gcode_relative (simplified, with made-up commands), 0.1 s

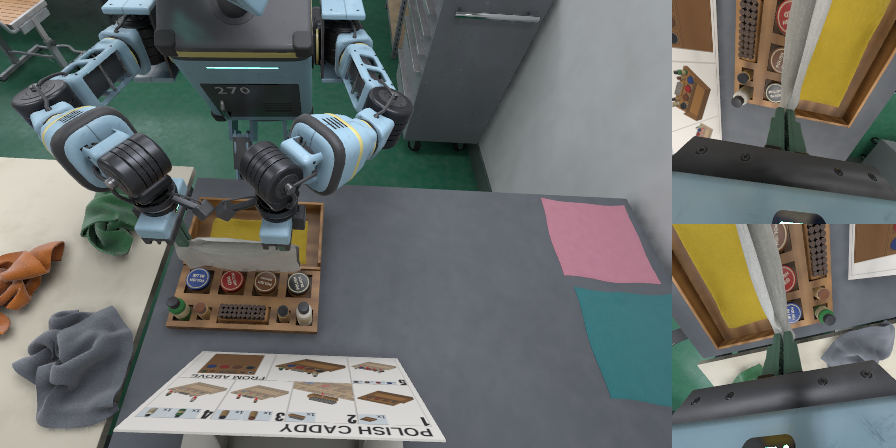R 598 -93 189, 1 -1 -100, 100 -10 1, 2. L 614 104 188, 0 0 -100, -100 9 0, 2. Base. Camera 948 161 770, -54 7 -84, 6 100 4

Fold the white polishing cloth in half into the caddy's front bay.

T1 G91 G1 X0.5 Y0.2 Z-1.0 A0.0 B0.0 C0.0 S0.0
T2 G91 G1 X0.3 Y0.3 Z-0.9 A0.0 B0.0 C0.0 S0.0
